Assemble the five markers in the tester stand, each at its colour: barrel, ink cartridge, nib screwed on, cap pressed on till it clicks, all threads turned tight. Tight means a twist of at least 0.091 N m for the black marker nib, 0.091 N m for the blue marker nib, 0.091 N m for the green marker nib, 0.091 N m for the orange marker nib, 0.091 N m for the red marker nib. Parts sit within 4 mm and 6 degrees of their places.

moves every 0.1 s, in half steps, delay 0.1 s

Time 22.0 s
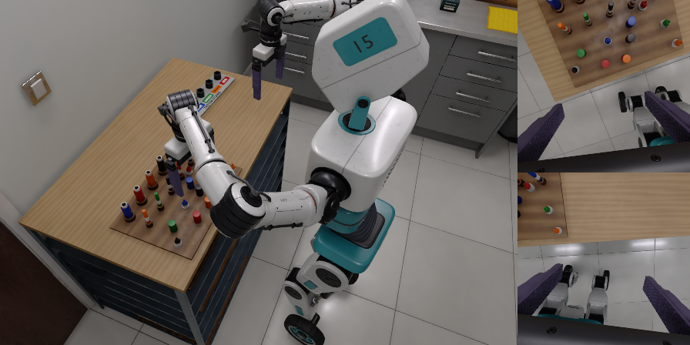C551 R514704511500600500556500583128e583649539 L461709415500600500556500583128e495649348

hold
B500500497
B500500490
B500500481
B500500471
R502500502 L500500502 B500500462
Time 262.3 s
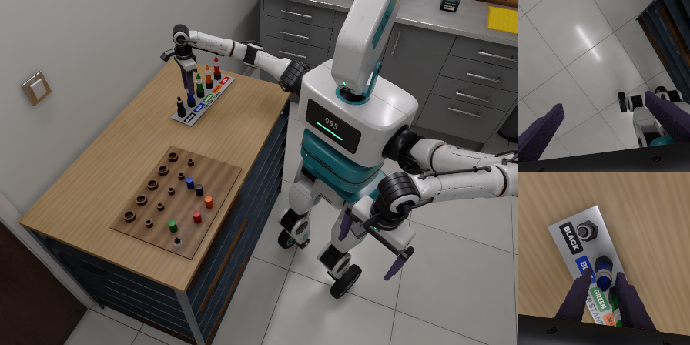C551 R431762576499600500448500585038e502719581 L571709354500600500433500574128e644649371

R500496500
R500476500
R500450498
R501428494502498500503e487456505
R501420484502496502500e493436513
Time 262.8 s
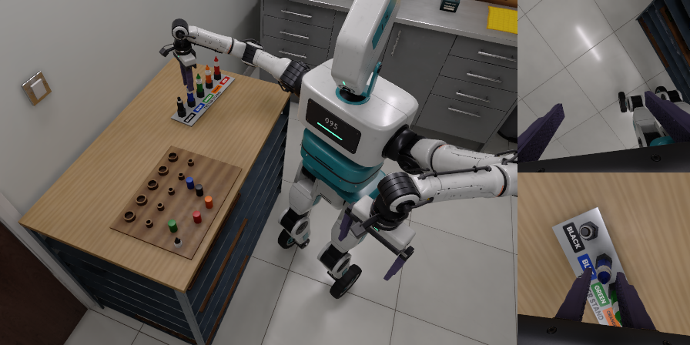C551 R431752576499600500448499585038e501715582 L571709354500600500433500574128e644649371

R501450453505486507500e497470505
R500492420510474512500e504504501
R498514406509470516500
R501518404507470516500
R501518402507470518500
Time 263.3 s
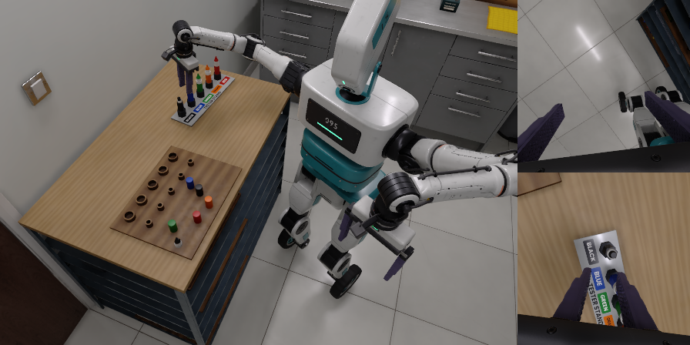C551 R431747556487599507431486571041e501712583 L571709354500600500433500574128e644649371

R500518400504470519500
R500516400502470519500e489508492
R500516400502470519500
R498516400500470518500
R500516400500472518500e478496487
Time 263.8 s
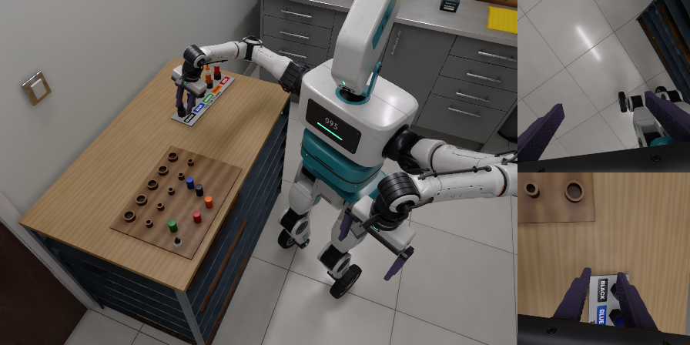C551 R431752528467594505418469549041e498711581 L571709354500600500433500574128e644649371

R501514413499476514500e475512481
R501510425498480510500e474530475
R500508431496482509500e476538469
R501508435497486505500e473540464
R502508437498490502500e470542457
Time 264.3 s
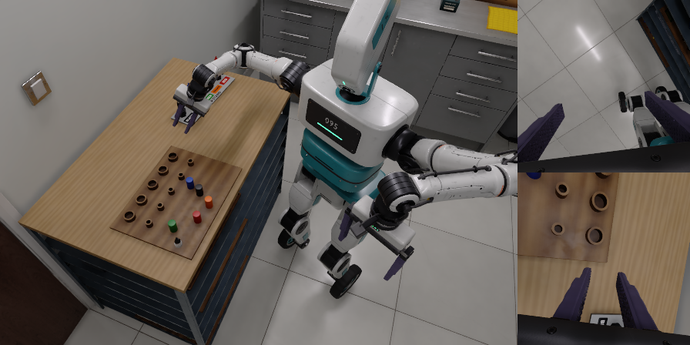C551 R431755507458591498414461534041e490718573 L571709354500600500433500574128e644649371

R502508437498490502500e469540451
R505510436498490500500e469538449
R506510430499492496500e464538438
R505508422498492491500e460536425
R507508414498492489500e462538413
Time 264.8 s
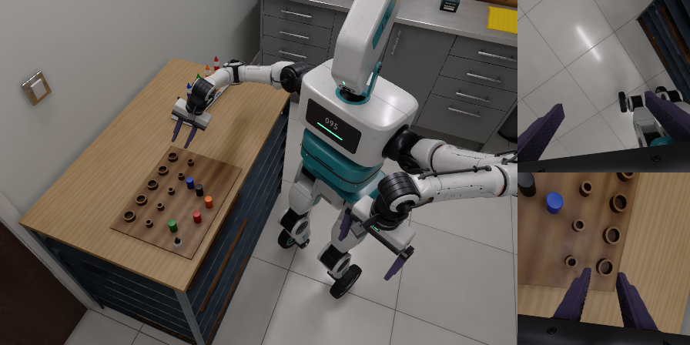C551 R432757489461592494411464527041e480728557 L571709354500600500433500574128e644649371

R509510404498492489500e463534399
R509510396500494488500e466526393
R509510394500494488500
R509510394498492487500
R511512396498492487500
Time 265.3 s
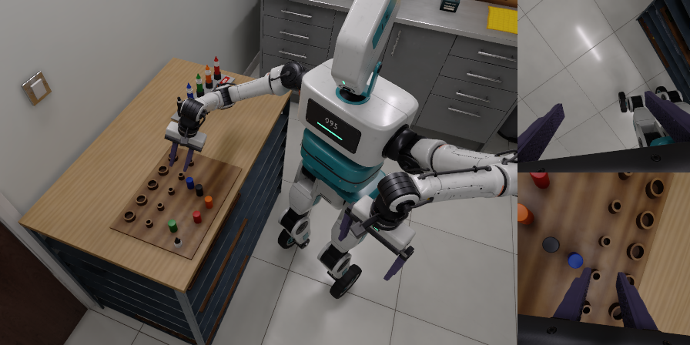C551 R435760460473596492406475521041e471734528 L571709354500600500433500574128e644649371

R511512396498492487500
R509512396500494488500
R509510396500494488500
R511510396498494489500
R511512396498494489500
